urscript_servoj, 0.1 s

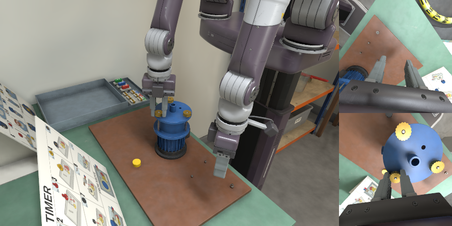R joints -27 41 33 77 -1 29 -24, 441 6 200, 0 -1 -100, -79 62 0, 25. L joints 13 37 35 93 0 14 -67, 415 268 179, 1 0 -100, 81 58 1, 46. Torso joints 933. Base. Camera 784 547 639, -48 -67 -57, -83 56 3
servoj([-0.4774, 0.7196, 0.5752, 1.3455, -0.0108, 0.5047, -0.4213]) # right
rq_move(188) # right
servoj([0.2202, 0.6544, 0.6136, 1.6197, -0.0012, 0.2462, -1.1705]) # left
rq_move(130) # left
set_torso([0.933])
set_base([0.000, 0.000, 0.0000])

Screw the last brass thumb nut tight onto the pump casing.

servoj([-0.4789, 0.7244, 0.5720, 1.3385, -0.0047, 0.5126, 0.0785]) # right
rq_move(255) # right
servoj([0.2210, 0.6553, 0.6133, 1.6188, -0.0002, 0.2469, -1.1723]) # left
